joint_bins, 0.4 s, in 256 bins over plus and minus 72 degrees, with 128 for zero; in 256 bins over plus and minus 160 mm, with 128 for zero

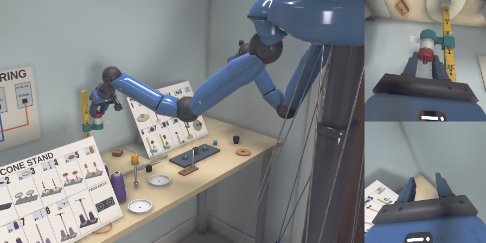R joints -10 13 131 144 97 25, 559 -264 338, 67 -47 -57, -58 -82 0, 52. L joints 28 41 74 19 -84 -32, 713 474 251, 59 -5 -81, 12 99 3, 37. Torso joints 693. Base. Camera -643 1391 822, 64 -68 -36, -73 -69 1

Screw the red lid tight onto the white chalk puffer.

128 128 128 128 128 128 140 128 128 128 129 128 127 131 128 128 128 128
